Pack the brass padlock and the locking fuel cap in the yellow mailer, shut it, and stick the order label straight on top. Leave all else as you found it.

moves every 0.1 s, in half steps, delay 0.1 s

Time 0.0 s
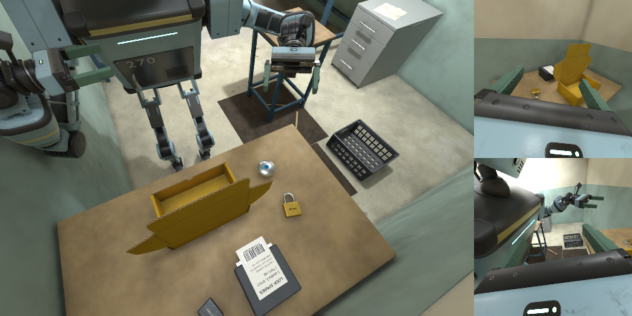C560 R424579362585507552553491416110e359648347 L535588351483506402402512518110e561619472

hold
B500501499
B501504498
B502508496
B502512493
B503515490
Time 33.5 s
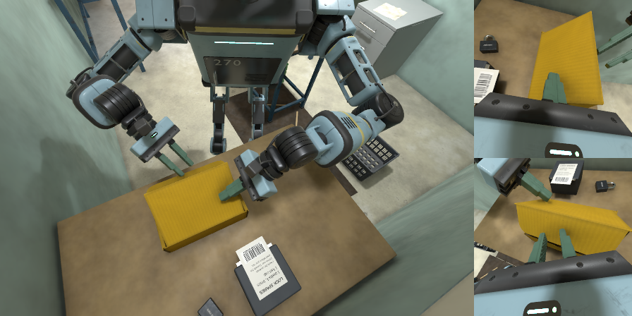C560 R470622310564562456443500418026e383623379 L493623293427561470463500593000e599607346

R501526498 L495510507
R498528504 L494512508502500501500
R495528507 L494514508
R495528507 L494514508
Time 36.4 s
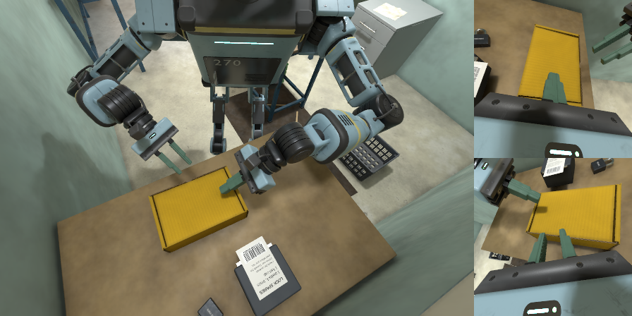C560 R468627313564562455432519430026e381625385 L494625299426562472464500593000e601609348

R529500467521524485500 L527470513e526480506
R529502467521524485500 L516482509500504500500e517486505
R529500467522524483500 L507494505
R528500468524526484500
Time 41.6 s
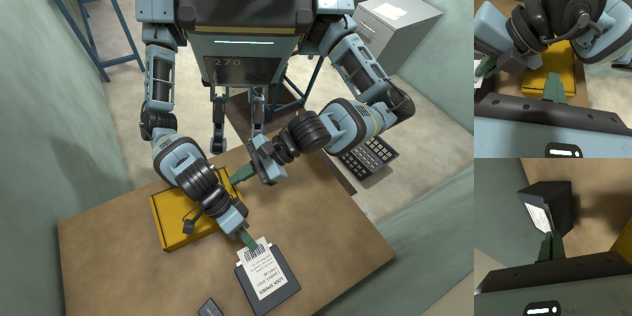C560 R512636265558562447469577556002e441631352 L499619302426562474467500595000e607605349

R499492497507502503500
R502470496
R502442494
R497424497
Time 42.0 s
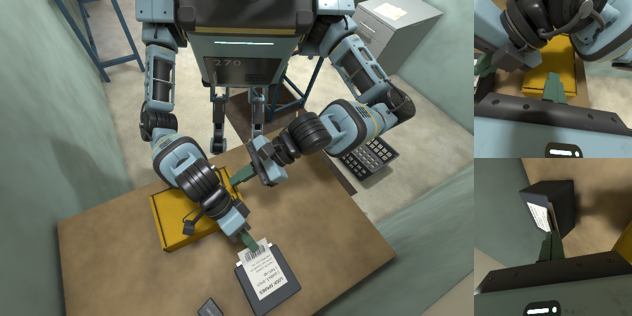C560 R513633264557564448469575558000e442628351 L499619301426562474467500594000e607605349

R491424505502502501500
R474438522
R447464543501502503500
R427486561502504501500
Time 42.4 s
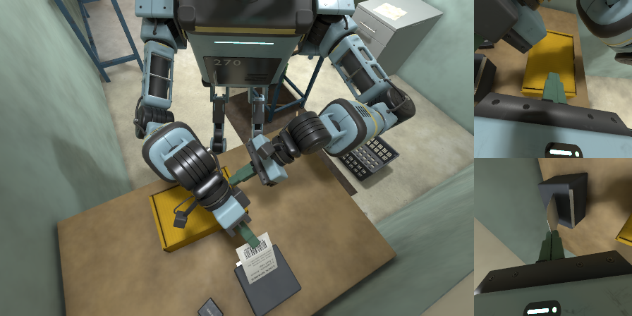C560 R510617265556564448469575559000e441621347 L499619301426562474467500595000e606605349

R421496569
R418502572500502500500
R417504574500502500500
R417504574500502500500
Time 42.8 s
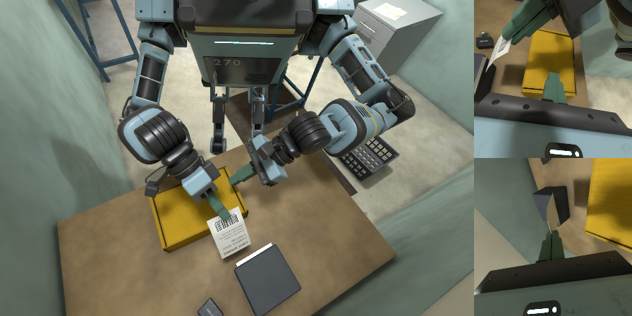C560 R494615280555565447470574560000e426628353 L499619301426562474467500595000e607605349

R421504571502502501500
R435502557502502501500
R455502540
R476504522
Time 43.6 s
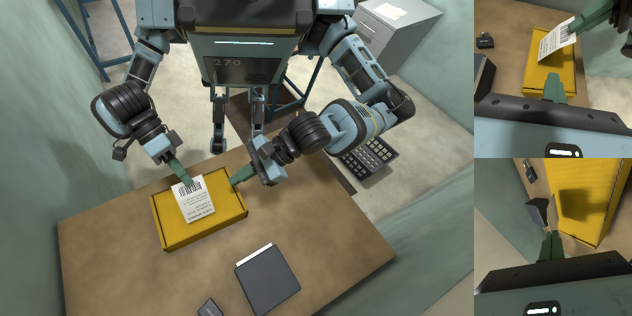C560 R474615298554565446471574561000e409635365 L499619301426562474467500595000e607605349

R501522503
R500538504499502497500 L499502497
R501550509 L494504493
R498552510 L477512477
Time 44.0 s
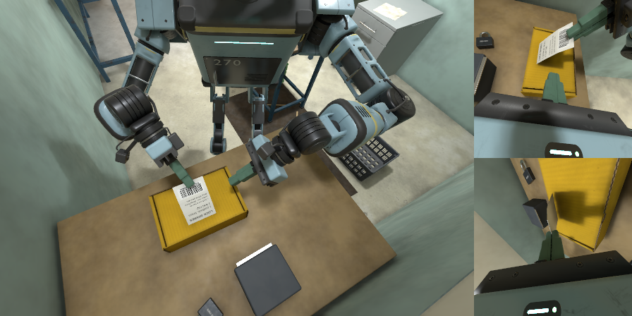C560 R474620298554565446472574561000e408638368 L499619301426562474467500595000e606605349

R495546511 L460520460
R493540512 L443530444500498500500
R493534512 L436536436
R496528509 L441538443
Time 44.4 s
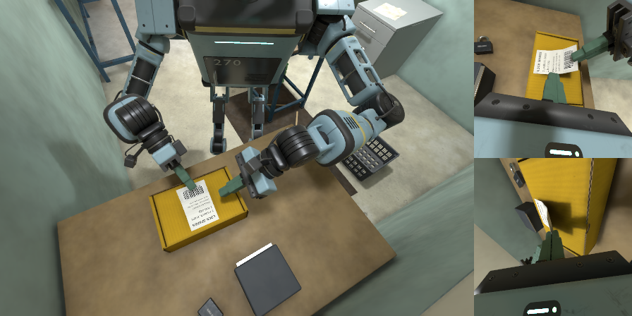C560 R474630301554564445473575561000e406643375 L491623293426562474467500594000e597607346

R497524507 L458536456
R498518506 L478532476500498500500
R498510506 L493528491
L499520497
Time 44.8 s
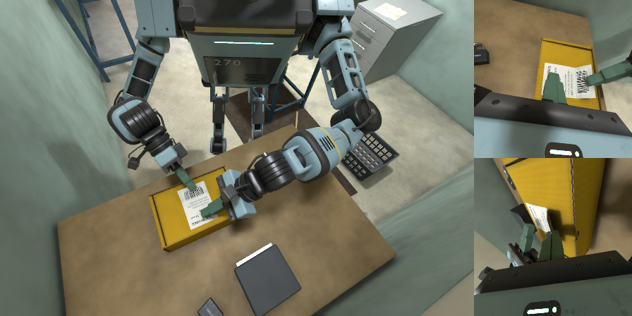C560 R473635302554564445473575560000e405646379 L481631284426562474467500594000e584609343

L499514497
L500510500
L500508500
hold
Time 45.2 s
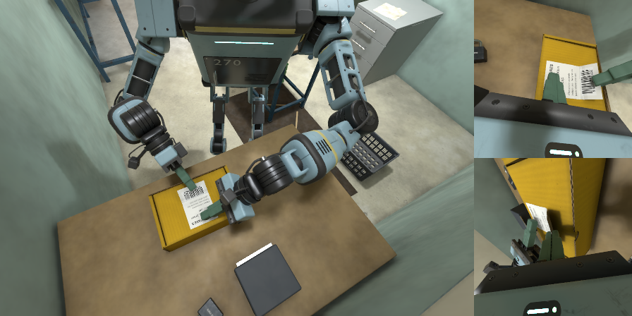C560 R473635303554563445473575560000e405646380 L481634283426561473466500594000e583611343

hold
hold
R499504502502500501514 L502508501
hold
hold
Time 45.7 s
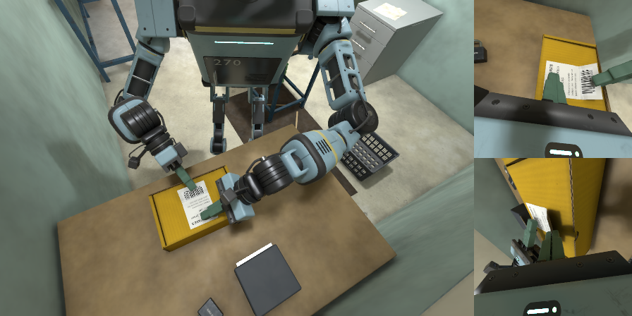C560 R473635303554563445472575560008e405646380 L481634283425561473466500594000e583611343

hold
hold
R498500499
hold
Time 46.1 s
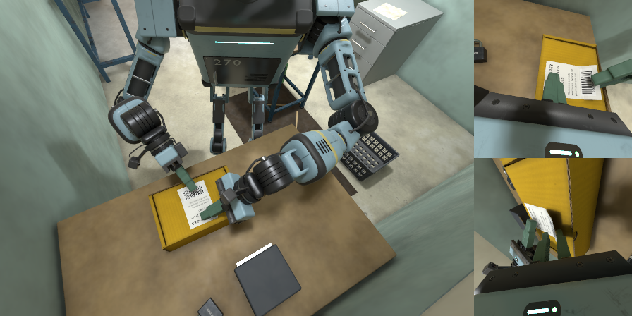C560 R473635303554564445472575560014e405646380 L481634283425561473466500594000e583611343

hold
R498498504502500501500
R495494511
R488492523502500501500
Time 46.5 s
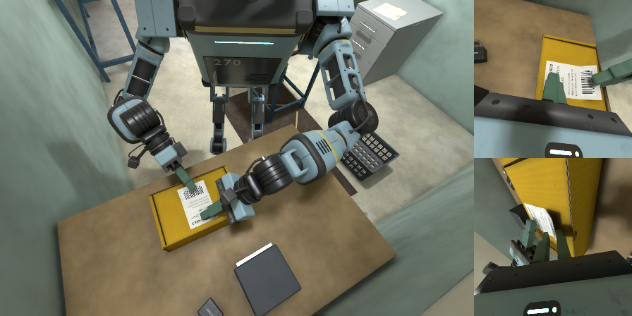C560 R472635304554564445472574561014e405646380 L481634283425561473466500594000e583611343

R480492537
R477498545502498501500 L499508502
R476508546 L498508506
R482522538 L495508513
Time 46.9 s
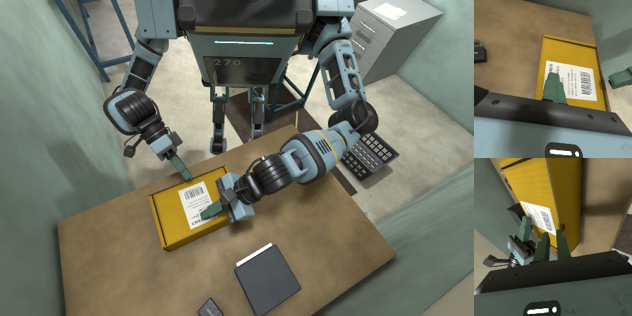C560 R468634312554565446471574561014e400646384 L481634283425561473466500594000e583611343

R488538523 L491508522
R495548507 L488508530
R502544496 L486508533
R504532491 L485508535
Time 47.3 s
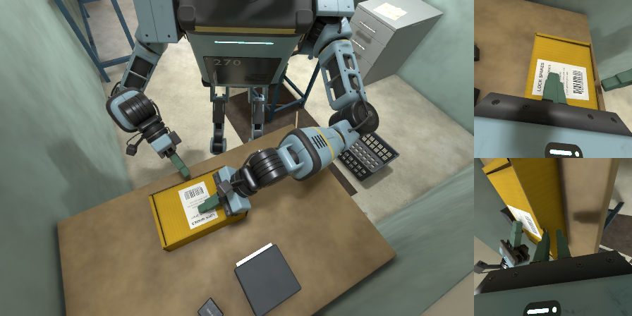C560 R466642316554565447471574561014e397649394 L479634288426561473466500594000e584611344

R504518491 L485508535
R502508494 L484508534
L484508534
L483508536
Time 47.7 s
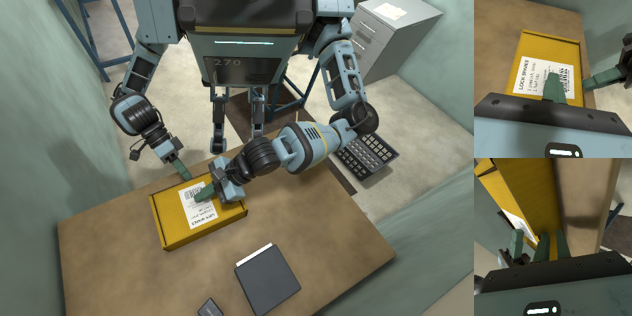C560 R467645315554565447471574561014e398650395 L475634296426561473466500594000e585612344

L485508535
L487506531
L489506526e498498499
L492504518
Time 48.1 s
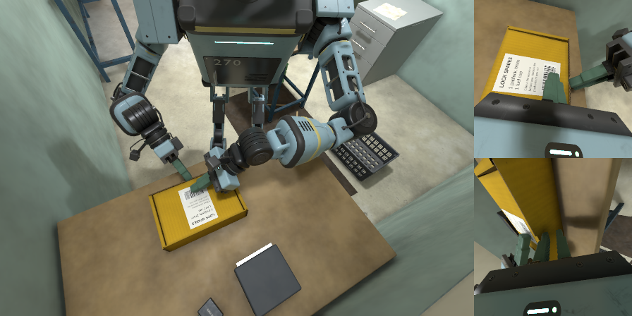C560 R467645315554565447471574561014e398650395 L472634303426561473466500594000e584613344

L496502509
L498494504
L499482502
L500476500
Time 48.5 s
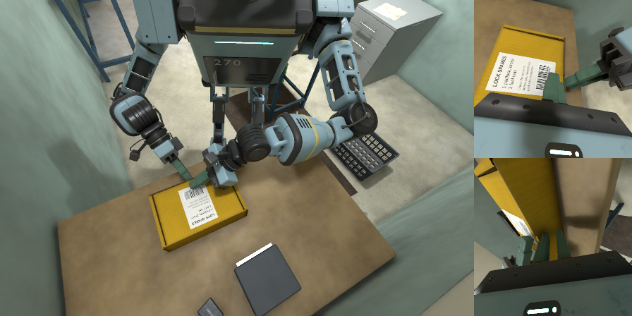C560 R467645315554565447471574561014e398650395 L471634304426562473466500594000e584612344

L500480500
L500486500
hold
hold
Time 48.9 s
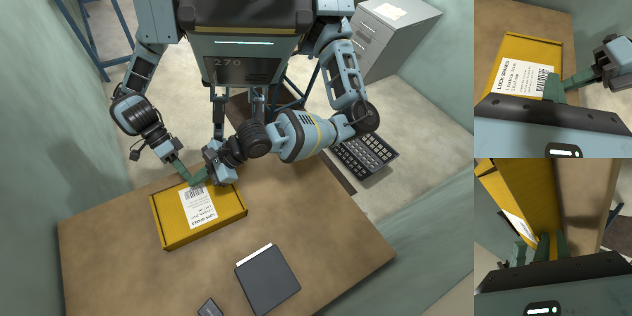C560 R467645315554565447471574561014e398650395 L471630305426562473466500594000e584610343

hold
R495490507500500500540 L507490503500500500540
R485478515500500500540 L519476506500500500540
R473458528500500500539 L537454511500500500540
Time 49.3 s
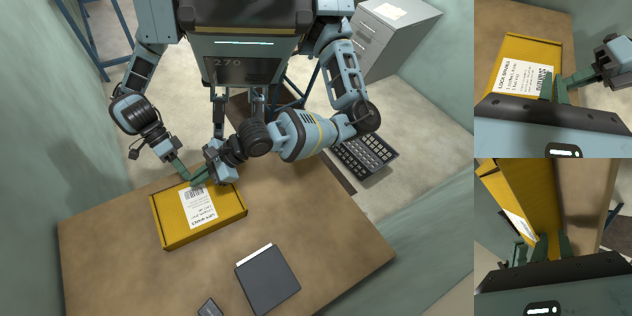C560 R466644316554565447471574561028e398650395 L472628305426562474466500594013e584610343

R462444538 L549436518500500500540
R458436543 L556428521
R459438541 L555432519
R468454530 L540448514
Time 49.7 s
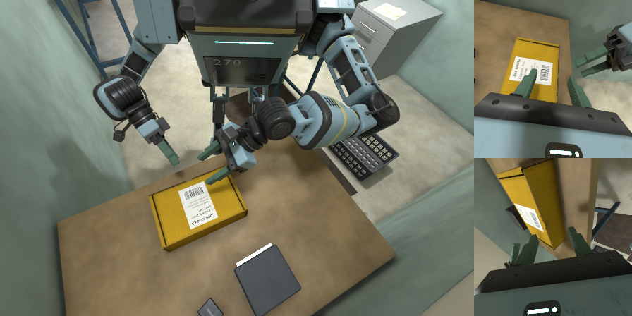C560 R458632324554565446471574561060e390645398 L483615309426562473466500594060e594604344

R480472518 L525466508
R490488509 L511486505
R497496503
hold
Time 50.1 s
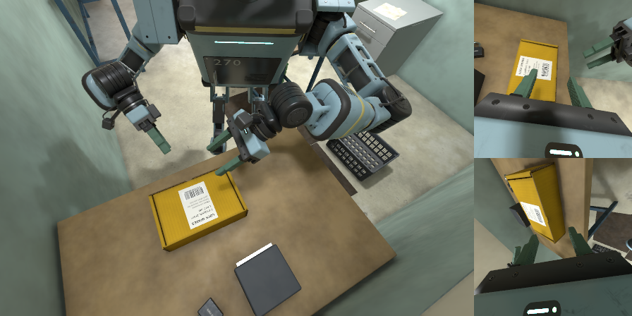C560 R454626328554565447471574561060e386641399 L488609311426562473466500594060e599600345

hold
hold
hold
hold
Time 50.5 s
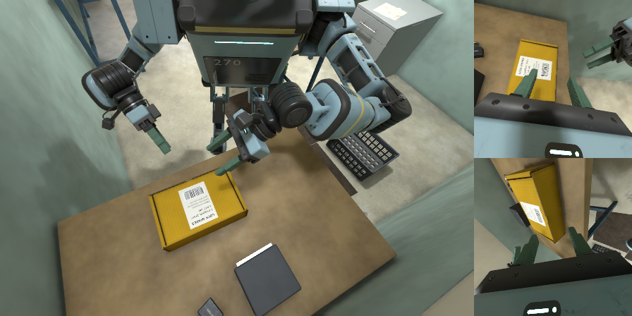C560 R454626328554565447471574561060e386641399 L488609311426562473466500594060e599600345

hold
hold
hold
hold
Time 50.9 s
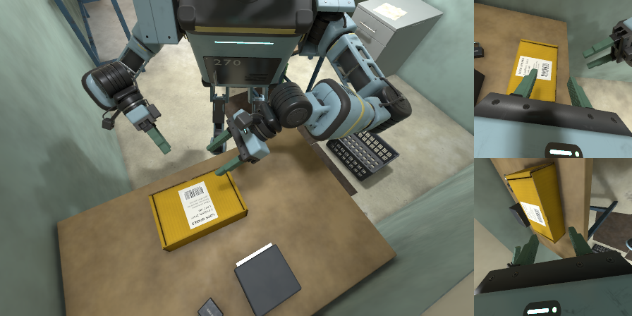C560 R454626328554565447471574561060e386641399 L488609311426562473466500594060e599600345

done
